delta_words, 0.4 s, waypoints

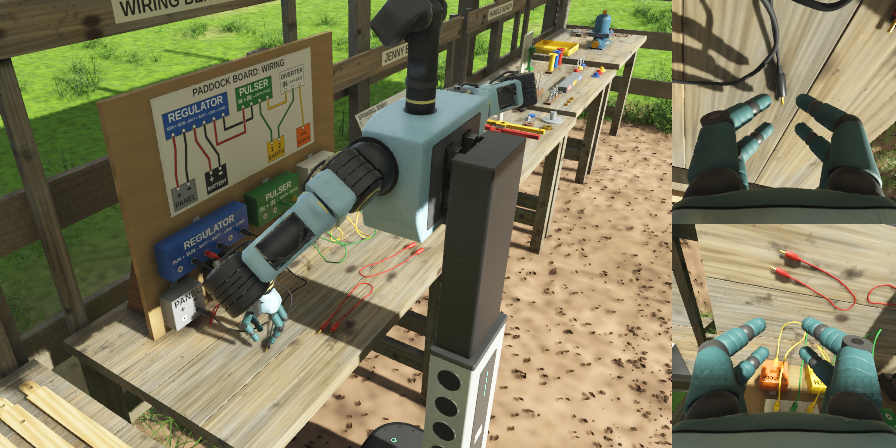R 187 755 1603, -6 100 2, -41 -1 -91, 36, tips 19 -26 131, 19 26 131, -19 26 131, -19 -26 131. L -191 932 1102, 0 100 -1, 98 0 -18, 24, tips 19 20 131, 19 -21 131, -19 -21 131, -19 21 131. Base. Camera 992, -1 49 87, 100 2 0

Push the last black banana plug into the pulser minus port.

R right 0 tipaway 0 close 1t500500500i500500500m500499500r500501500 L left 2 down 40 near 4 tipnear 1 ccw 5 close 10t500498500i500504500m500504500r500496500 B500500500
